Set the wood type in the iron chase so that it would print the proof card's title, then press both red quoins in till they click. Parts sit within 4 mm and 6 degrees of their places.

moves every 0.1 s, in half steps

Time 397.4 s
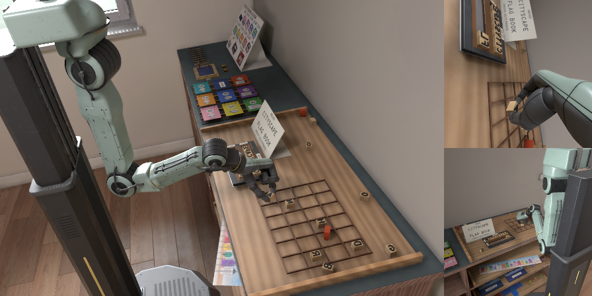C536 R519720484537587466566501575011t520535648i521577650m509554576r486551567e401697491

R487500567500524498500
R485500566502524498500
R481500566502524500500
R481500566502522500500
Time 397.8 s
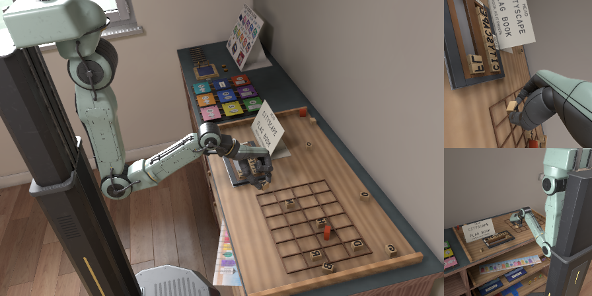C536 R515720499530587460579501561011t520535648i521577650m509554576r486551567e397696488

R479502563502522498500
R475502563500524500500
R471502564500524500500
R471502566502524500500
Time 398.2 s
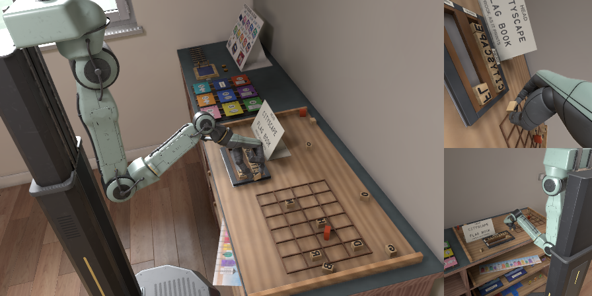C536 R509720513523586455589500546011t520535648i521577650m509554576r486551567e399696485

R469504568502524500500
R464506569500526500500
R460506568500526502500
R464510561502522502500
